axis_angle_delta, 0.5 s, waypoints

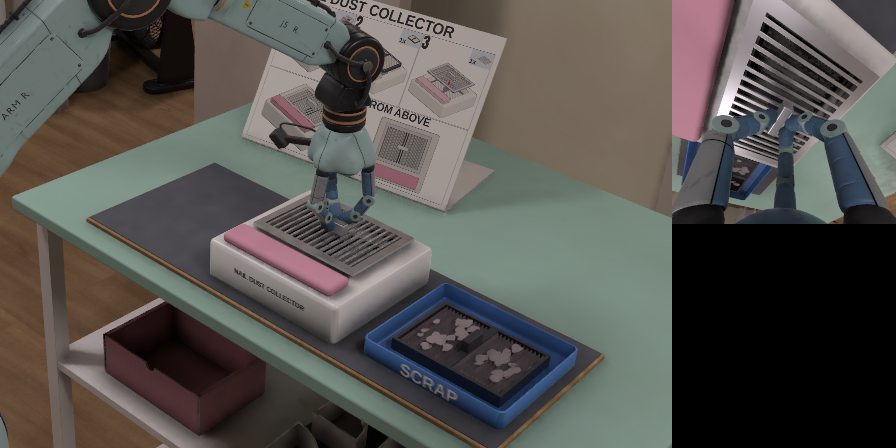R 537 -171 903, 1 -1 -100, 100 -1 1, 7, tips 0 -17 145, 6 6 143, -6 6 142. Base. Camera -545 -1011 1701, 68 53 -51, 65 -76 7

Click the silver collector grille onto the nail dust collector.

position: 0.0 0.0 -1.4; gripper: 2.2; thumb: 0.0 3.5 -2.7; index: -1.3 -2.6 -1.8; middle: 1.1 -2.5 -1.6
base: 0.0 0.0 0.0
